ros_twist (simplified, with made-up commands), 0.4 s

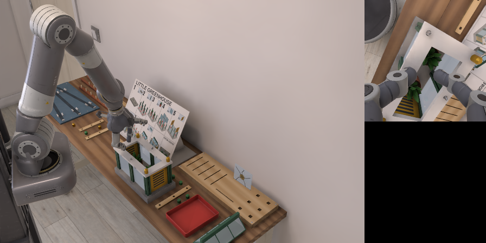R 388 182 1024, 13 12 -98, 69 70 18, 24, tips 0 -25 176, 30 123 158, 0 23 178, -30 125 157. Camera 189 -1141 2026, 27 78 -57, 94 -34 -2

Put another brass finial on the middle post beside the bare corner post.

twist: {linear: {x: -0.030, y: 0.213, z: -0.017}, angular: {x: -0.04, y: 0.06, z: -0.09}}
gripper: {position: 0.025}
thumb: {thumb_x: 0.000, thumb_y: 0.000, thumb_z: 0.000}
index: {index_x: 0.000, index_y: 0.000, index_z: 0.000}
middle: {middle_x: 0.000, middle_y: 0.000, middle_z: 0.000}
ring: {ring_x: 0.000, ring_y: 0.000, ring_z: 0.000}
